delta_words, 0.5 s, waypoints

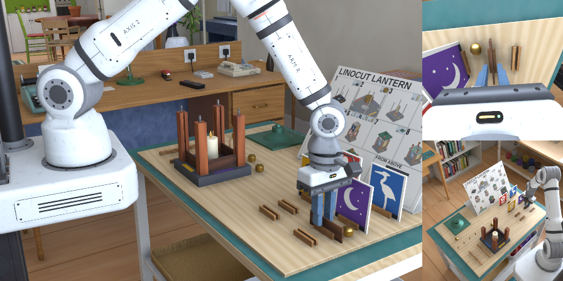R 224 507 925, 0 100 0, -88 0 -48, 20. Base. Camera 1368, -1 33 94, 100 3 0

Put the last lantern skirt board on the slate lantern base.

R right 0 close 20
